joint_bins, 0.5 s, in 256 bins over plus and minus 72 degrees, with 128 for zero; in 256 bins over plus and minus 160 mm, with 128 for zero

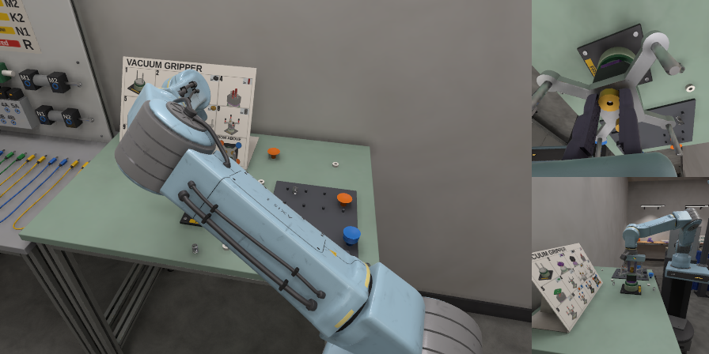R joints -4 61 -62 78 29 85 84, 608 -269 137, 1 -1 -100, 18 -98 1, 22. Torso joints 560. Base. Camera 149 261 651, 35 -70 -62, -89 -46 2

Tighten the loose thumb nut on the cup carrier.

123 136 112 131 136 140 182 43 128 128 128 128
